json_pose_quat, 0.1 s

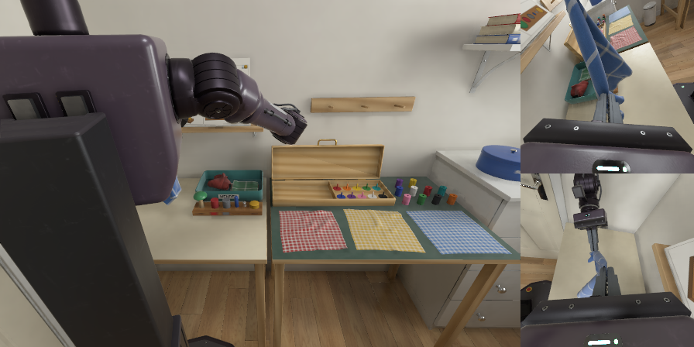R 449 -35 1213, 37 64 -68, 93 -20 31, 2. L 475 104 1076, 1 -85 -53, -84 28 -46, 3. Base. Camera -431 -200 1482, 86 -19 -48, -23 -97 -2
{"right": {"position": [0.449, -0.035, 1.213], "rotation": [0.121, -0.673, -0.620, -0.384], "gripper": 0.002}, "left": {"position": [0.475, 0.104, 1.076], "rotation": [0.232, 0.421, -0.765, 0.429], "gripper": 0.003}, "base": [0.000, 0.000, 0.000]}

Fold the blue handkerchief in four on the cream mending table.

{"right": {"position": [0.449, -0.036, 1.213], "rotation": [0.122, -0.673, -0.620, -0.385], "gripper": 0.000}, "left": {"position": [0.474, 0.104, 1.076], "rotation": [0.231, 0.422, -0.766, 0.427], "gripper": 0.013}}
